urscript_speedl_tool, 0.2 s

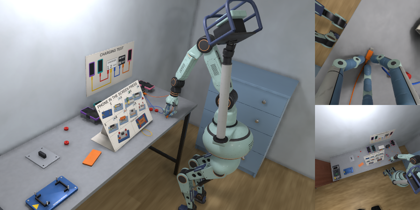R 199 1051 1639, -14 98 -13, -88 -6 46, 16, tips 0 -16 147, 14 8 147, -14 8 146. Base. Camera 1072, 6 51 86, 99 -11 0

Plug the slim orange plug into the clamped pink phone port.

speedl(in_tool([0.009, 0.004, -0.047, 0.00, 0.00, 0.00]), a=5)
rq_move(225)
set_thumb([0.000, 0.000, 0.000])
set_index([0.000, 0.000, 0.000])
set_middle([0.000, 0.000, 0.000])
set_base([0.000, 0.000, 0.00])
